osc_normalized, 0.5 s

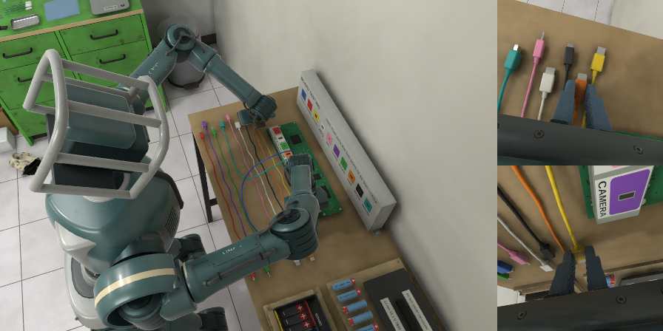R 489 -85 30, 1 -55 -83, 100 1 0, 15. L 467 366 30, 0 55 -84, 100 0 0, 15. Base. Camera 155 -513 1112, 19 53 -82, 94 -33 0

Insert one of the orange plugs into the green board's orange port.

[0.040, 0.125, 0.293, 0.528, 0.005, -0.009, 1.00, 0.062, -0.130, 0.293, -0.523, 0.007, -0.002, 1.00, 0.000, 0.000, 0.000]
